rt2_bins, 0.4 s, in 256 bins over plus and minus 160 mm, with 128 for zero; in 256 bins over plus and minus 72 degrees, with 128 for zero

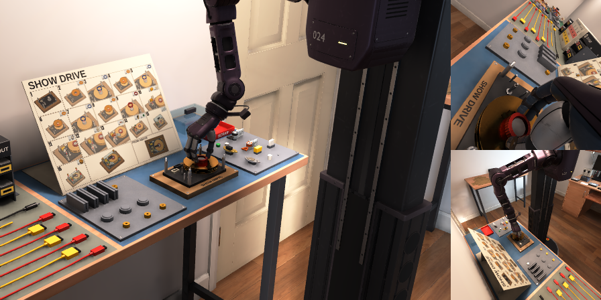R 120 -403 59, 2 0 -100, 100 -3 2, 29, tips 13 16 105, 20 58 105, 5 58 105, -8 36 47, -18 35 43. Base. Camera 1024 763 754, -59 -69 -41, -78 63 6

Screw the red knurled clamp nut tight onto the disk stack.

0 127 128 128 127 128 73 209 128 128 128 128 128 128 127 129 128 128 128 128 128 128 128 128 128 128
